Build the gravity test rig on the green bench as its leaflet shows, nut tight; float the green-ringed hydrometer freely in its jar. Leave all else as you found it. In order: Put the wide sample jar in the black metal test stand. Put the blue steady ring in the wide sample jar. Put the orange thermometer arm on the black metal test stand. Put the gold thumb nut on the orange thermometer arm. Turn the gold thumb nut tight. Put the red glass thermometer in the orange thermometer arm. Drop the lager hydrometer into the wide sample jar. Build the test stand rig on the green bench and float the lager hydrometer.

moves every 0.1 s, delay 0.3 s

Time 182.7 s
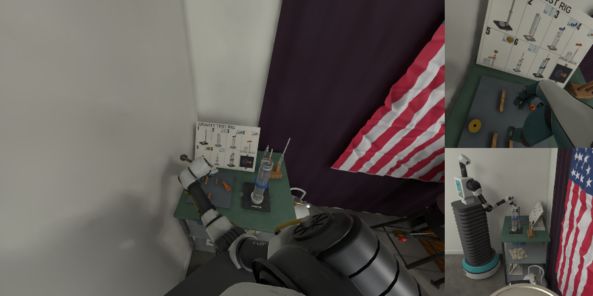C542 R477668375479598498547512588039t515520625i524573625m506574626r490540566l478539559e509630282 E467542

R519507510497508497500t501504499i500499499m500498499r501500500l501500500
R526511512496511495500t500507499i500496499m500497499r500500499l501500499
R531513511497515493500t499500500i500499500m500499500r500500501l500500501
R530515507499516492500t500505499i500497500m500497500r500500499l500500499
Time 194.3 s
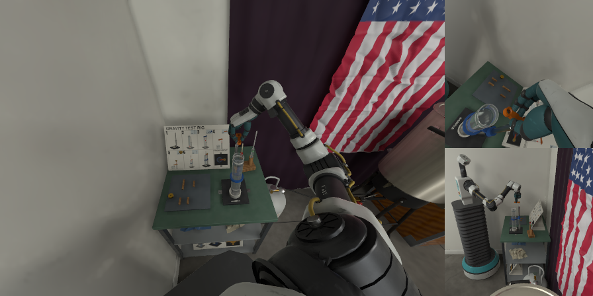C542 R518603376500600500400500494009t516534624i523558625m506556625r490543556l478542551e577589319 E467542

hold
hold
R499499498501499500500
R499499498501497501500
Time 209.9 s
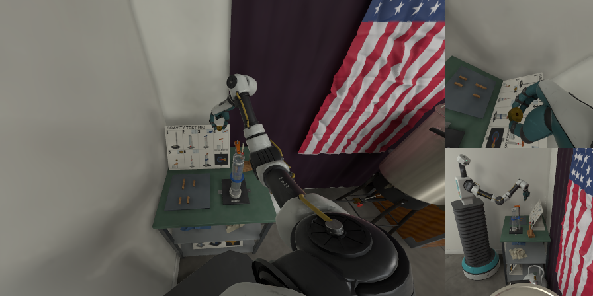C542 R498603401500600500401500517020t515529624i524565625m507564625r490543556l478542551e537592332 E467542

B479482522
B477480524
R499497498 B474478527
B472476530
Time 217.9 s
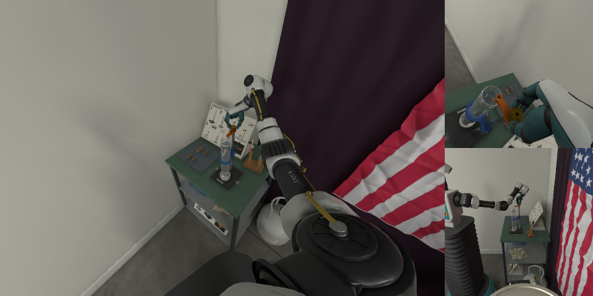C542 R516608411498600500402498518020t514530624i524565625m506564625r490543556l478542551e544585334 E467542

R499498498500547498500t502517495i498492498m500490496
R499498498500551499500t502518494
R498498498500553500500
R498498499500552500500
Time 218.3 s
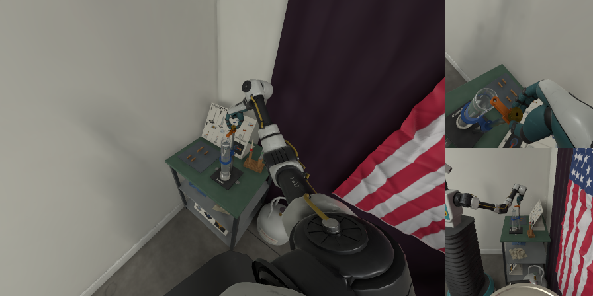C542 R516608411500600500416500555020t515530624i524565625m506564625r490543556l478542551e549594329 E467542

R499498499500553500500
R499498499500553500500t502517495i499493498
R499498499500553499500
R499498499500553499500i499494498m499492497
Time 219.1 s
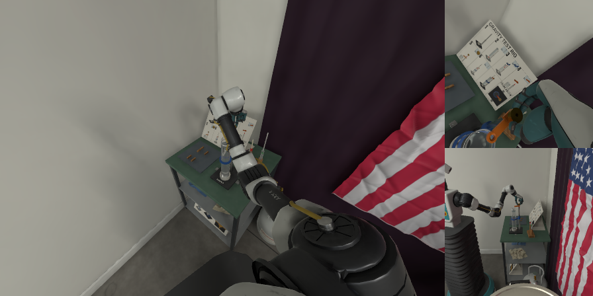C542 R516608411499600500557501582020t514529624i524564625m506563625r490543556l478542551e522603324 E467542

R500497499500545499500
R500497499500535499500
R500498499499528500500
R500498499499527500500t505518495
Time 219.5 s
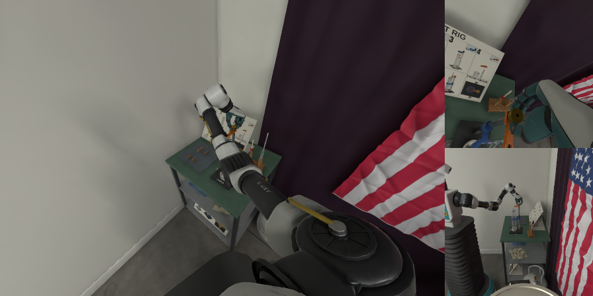C542 R516608411500600500594500535020t513529624i524564625m506563625r490543556l478542551e510589329 E467542

R501497498500521500500
hold
hold
R501498498499500501500
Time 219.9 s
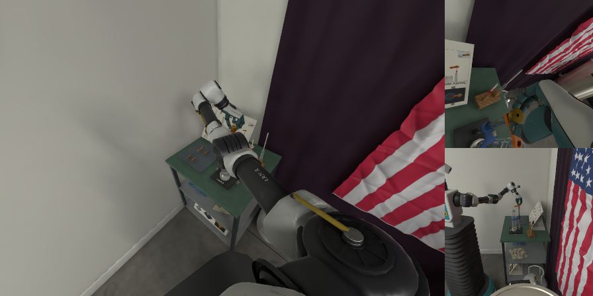C542 R516608411501600500600499499020t513529624i524564625m506563625r490543556l478542551e506574333 E467542

Rt506518495
hold
R501498499500499500500t504514496i499496499m500494497
R501498499500490500500t501505499i500499500m500498499
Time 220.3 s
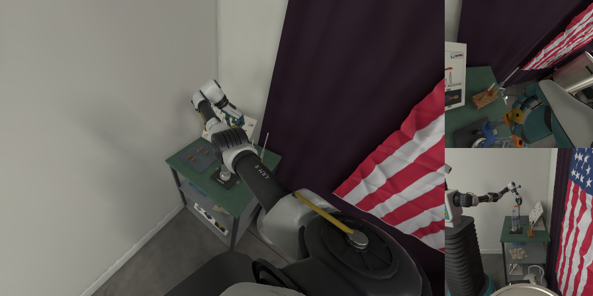C542 R516608411500600500600500497020t513529624i524564625m506563625r490543556l478542551e506573333 E467542

R500498499499480500500t500499500i500501500m500501500
R501498498499474500500t500497500i500503500m500503500
R500498498499472500500t500496500i500505500m500505500
R500499498499465500500i500503500
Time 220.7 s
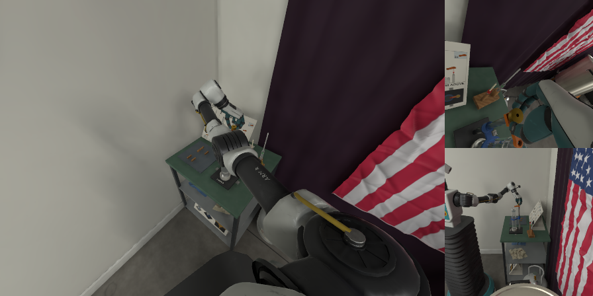C542 R516608411500600500599499514023t513527625i524565625m505565625r490543556l478542551e507580332 E467542

R499498498500456501500
R500498497500451501500i500501500m500502500r500499502l500499502
R500498497500448500500t501500500r500498504l501498503
R500498498500448500500m501501500r500499503l501498505
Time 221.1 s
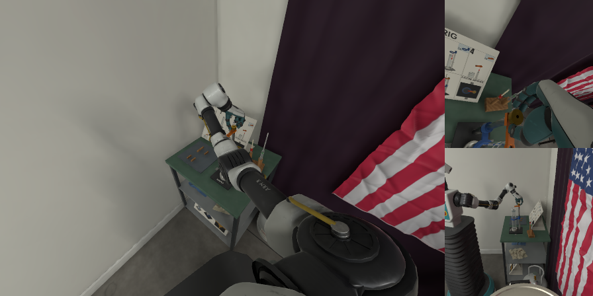C542 R516608411500600500578500563030t513524625i524568625m505569625r490543556l478542551e513595327 E467542

R499498499500448500500r500499506l500499503
R499498499500448500500t501500500r500499505
R499498498500448501500r500499505l500500502
R499497498500448501500r500500502
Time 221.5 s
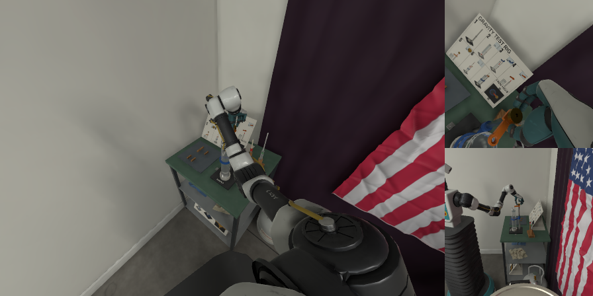C542 R516608411501600499515500599031t514524624i524569625m506570625r490541562l478539555e528605324 E467542

R500497498500448501500r500500502
R500497499500448501500l500500502
R500498499499449502500
R499498499499450502500
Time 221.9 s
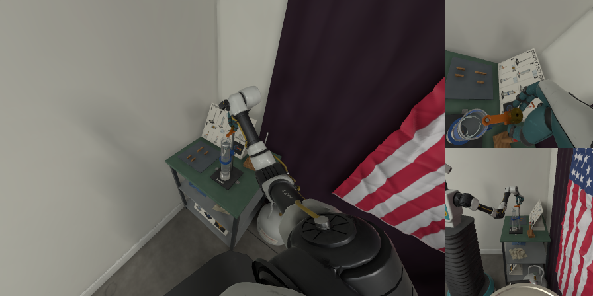C542 R515608411502600500445501583031t515524624i524569625m506570625r490540565l478539557e545602325 E467542

R500497499500452501500l501500501
R499497498500461501500
R499497498500473501500
R500498497500480500500
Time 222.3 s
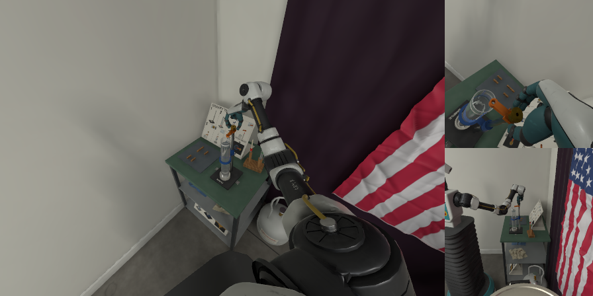C542 R515609411501600500407501536031t515524624i524569625m506570625r490540566l478539559e546590332 E467542

R500498497500483500500
R500498498500483500500
R500497498500483500500
R499497497500487500500
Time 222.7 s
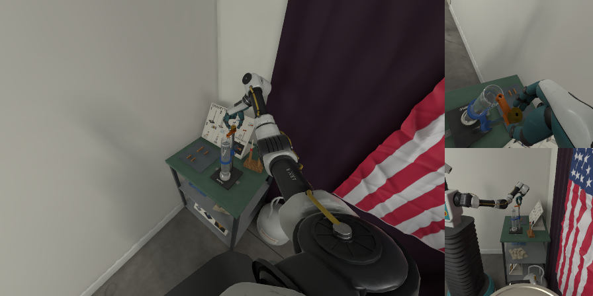C542 R515609411500600500400500503031t515524624i524569625m506570625r490540566l479539559e539579336 E467542

hold
hold
R500498496
hold
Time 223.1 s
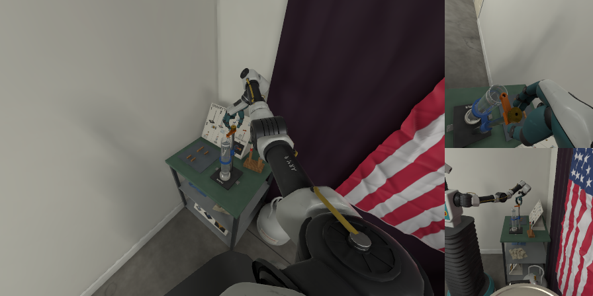C542 R516608411499600499401499486031t515524624i524569625m506570625r490540566l479539559e533566340 E467542

hold
R499498496500501499500t500506500i500495500m500495500
R499498497500503499500
R500499497501510500500i500495500m500495500
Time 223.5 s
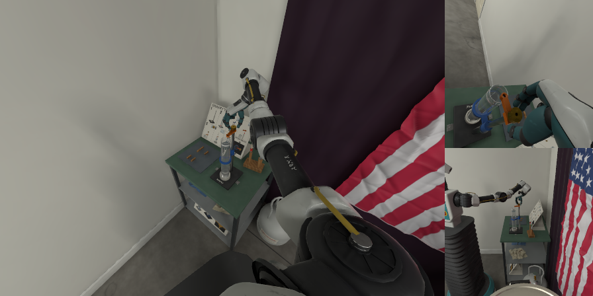C542 R515608411500600500401499486031t515524624i524569625m506570625r490540566l479539559e533566340 E467542

R501498497501516500500t500505499m500498499
R501499496500519500500t502518495i499492498m500493497r500500498l500500498
R500498497500520501500t504528489i498486495m499488494r500500497
R499498497500520501500t504527489m499487494l501500497
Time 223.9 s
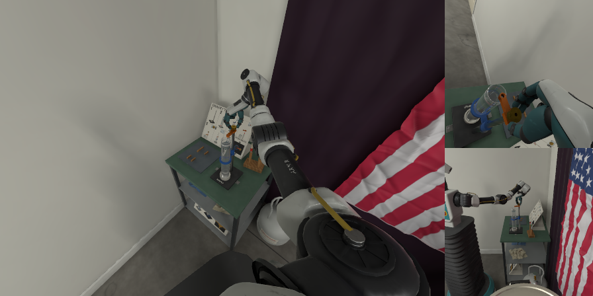C542 R516608411501600500400501502022t514528625i524566626m506565625r490540566l479539559e538577337 E467542

R499498498500528500500t504522492m499489496r500500497
R499498498500539500500t503518494i498489497m500491497r500500497l501501498
R499498498500547500500r500500497l500500498
R499498498500550500500t503520494r500500497l500500498
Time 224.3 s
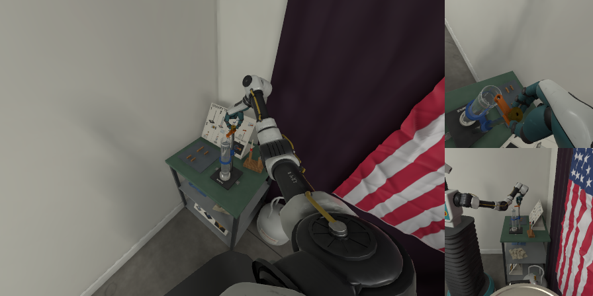C542 R515608411500600500405500530019t514530624i525565625m506564624r490540563l479539556e545588332 E467542

R499498498500550500500t504522493i497488496m500490496r500500497l500500498
R498498499500551500500t504523492i497487496l500501498
R499498499500552500500t504522493i498488497m500491497r500501497l500501498
R499498499500552500500t503521493i498489497
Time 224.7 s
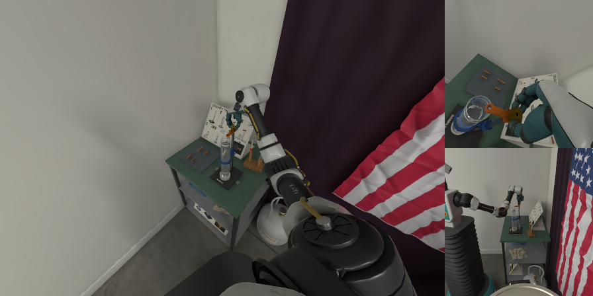C542 R515608411500600500452500588019t514530624i524565625m506563625r491540559l479540553e547600326 E467542

R499498499500552499500t503520493m499492497l500501499
R499499499499552499500t503519494i498490497m499493497r499501499l500501499
R499498499499553499500t504518495i498491497m500494498
R499498500499552499500t504517495r499502499
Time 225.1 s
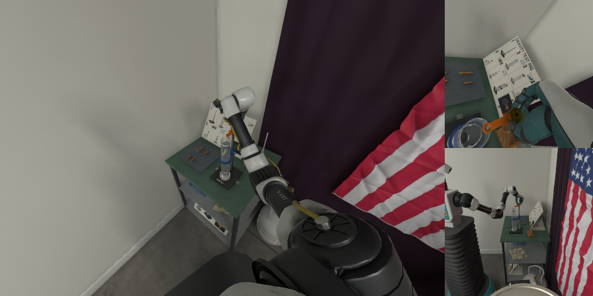C542 R516608411499600500524500597020t514529624i524564626m506563625r491541557l479541552e531605324 E467542

R499498500499552499500i499492497m500495498
R499498499500551499500t504517495i499493498
R500498499500545499500
R500498499499535499500t505518495
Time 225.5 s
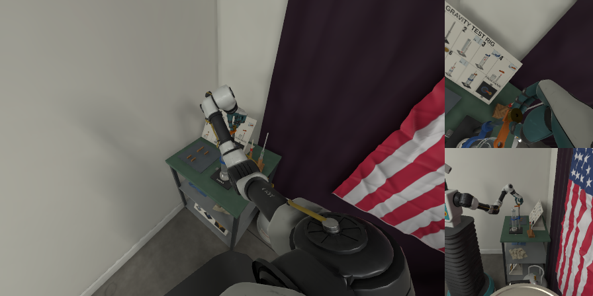C542 R516608411499600500583501556020t514528624i524563625m506563625r490543556l478542551e515597327 E467542

R500498499499529499500t505519495i499492498m500494498
R500498499499527500500t505519494
R500498499500520500500
R500498499500511500500i498492497
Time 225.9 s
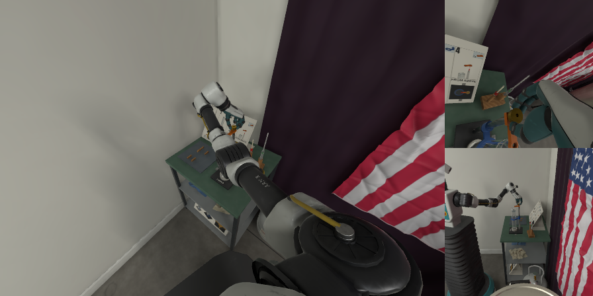C542 R516608411500600500599500515020t513529624i524564625m506563625r490543556l478542551e508582332 E467542

Rt506518495
hold
hold
R501498499499489500500t503509498i499496499m500497499
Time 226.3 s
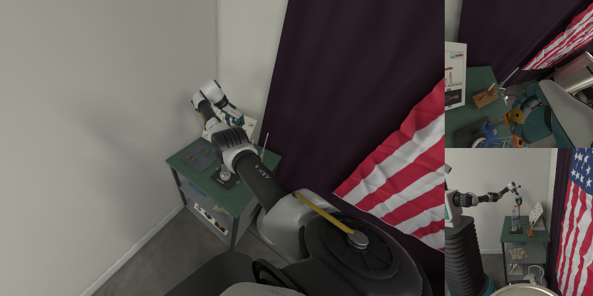C542 R516608411500600501600500496020t513529624i524564625m506564625r490543556l478542551e506572334 E467542

R501498499499479500500t499500500i501500500m500499500
R501498498500475500500t500498500i500502500m500502500
R500498498500473500500t500497500i500504500m500505500
R500499498499464500500t500497500i500505500m500505500
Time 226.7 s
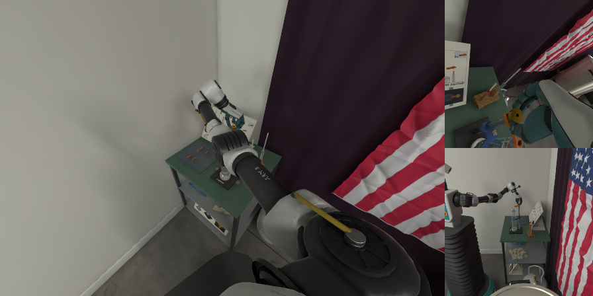C542 R516608411500600500599500514022t513527625i524564625m506564625r490543556l478542551e507580332 E467542

R500498498499456500500i500503500
R500498497500450500500t500499499
R500497497500449500500r500499502l500499501
R499498498500448500500t501500500i500501500
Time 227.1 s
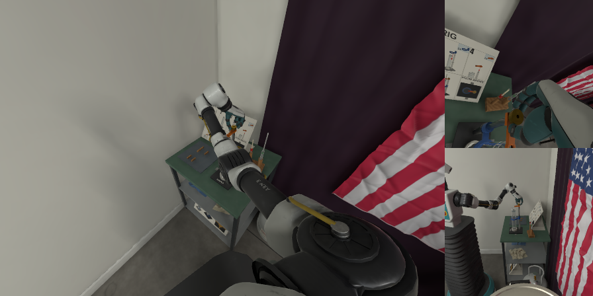C542 R516609411500600499583500556030t513524625i524569625m506569625r490543556l478542551e513595327 E467542

R499498499500448500500r500498506l501498505
R499498499500448501500r500499504
R500497498500448501500t501500500l500499503
R500497498500448501500r500500502l501499503
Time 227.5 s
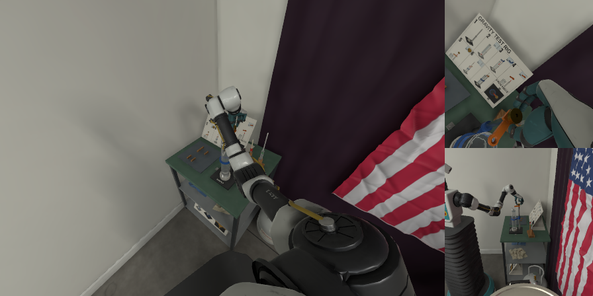C542 R516609411501600500516500599031t514524624i524570625m506569625r490541560l478540554e528605324 E467542

R499498498500449501500r500500502
R499497499500448501500r500500502l501499502
R500497499500449501500r500500502l500500502
R500497499499450501500r500500502
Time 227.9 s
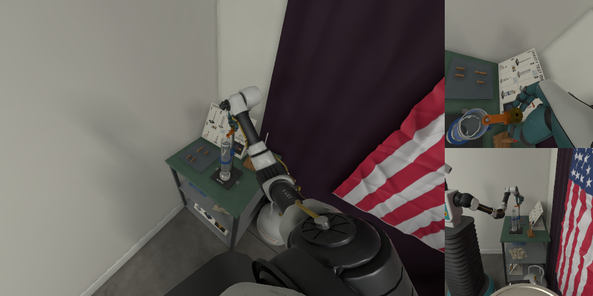C542 R515609411502600500445501583031t515524624i524570625m506569625r490541563l479539558e545602325 E467542

R500497499499452501500r500500502
R499497498500461502500
R499498498500473501500
R500498497500481500500
